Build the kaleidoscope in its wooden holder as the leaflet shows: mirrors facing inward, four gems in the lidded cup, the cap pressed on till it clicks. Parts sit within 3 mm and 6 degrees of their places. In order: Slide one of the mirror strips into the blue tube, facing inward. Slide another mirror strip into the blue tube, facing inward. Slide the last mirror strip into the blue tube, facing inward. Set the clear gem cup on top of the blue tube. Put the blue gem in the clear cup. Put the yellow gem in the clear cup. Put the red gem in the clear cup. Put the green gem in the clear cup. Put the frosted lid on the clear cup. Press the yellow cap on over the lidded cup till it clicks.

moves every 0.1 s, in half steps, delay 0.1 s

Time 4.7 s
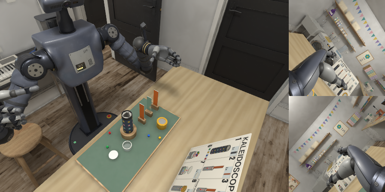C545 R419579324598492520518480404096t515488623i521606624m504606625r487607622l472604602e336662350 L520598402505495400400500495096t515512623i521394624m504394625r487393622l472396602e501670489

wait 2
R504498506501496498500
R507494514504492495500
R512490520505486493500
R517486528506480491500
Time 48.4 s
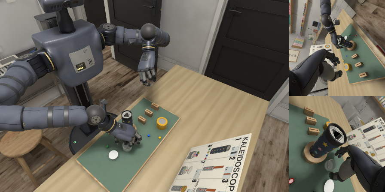C545 R479667342501599490600500509061t515509624i524585626m507585626r490540566l479539560e380597323 L504626400533593484544500590022t515472625i523434626m507435626r490460566l479461560e526619492

R498532499
R500526500
R500514500
R500504500
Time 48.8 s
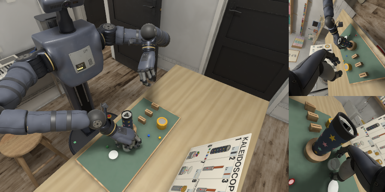C545 R479673342501599490600500509061t515509624i524585626m507585626r490540566l479539560e381600323 L504626399533593484544500590022t515472625i523434626m507435626r490460566l479461560e526619492

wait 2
Rt500506501i500495500m500495500
hold
Rt500506500m500495500
Ri500495500m500494500
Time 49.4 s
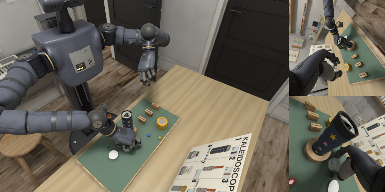C545 R479673342501599490600500509054t515512625i524581626m507582626r490540566l479539560e381601323 L504626399533593484544500590022t515472625i523434626m507435626r490460566l479461560e526619492

Rt500503500i500495500m500494500
Rt500504500i500495500m500494500
Ri500494500m500494500
Rt500504500i500494500m500494500
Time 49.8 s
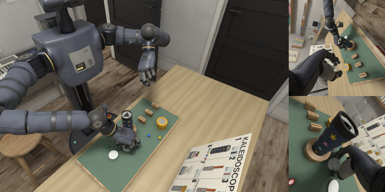C545 R479673342501599490600500509044t515517625i524576626m507575626r490540566l479539560e381601323 L504626399533593484544500590022t515472625i523434626m507435626r490460566l479461560e526619492

Rt500504500i500494500m500494500
Rt499500500i500494500m500499500
Rt500504499i499498499m500498498
Rt501509498i499497499m500496498r500500498l501500498
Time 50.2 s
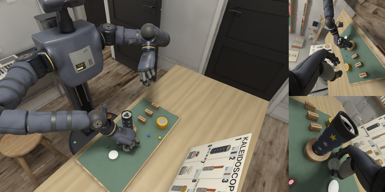C545 R479673342501599490600500509037t515518625i524570626m507570626r490540566l479539560e381601323 L504626399533593484544500590022t515472625i523434626m507435626r490460566l479461560e526619492

R500486500i499499499r500500497l501500497
R500462500500498500500t501509499i500497500
R499434502500496500500i500496499r500500497l501500497e488464504
R499412504500494500500r500500497e487458506
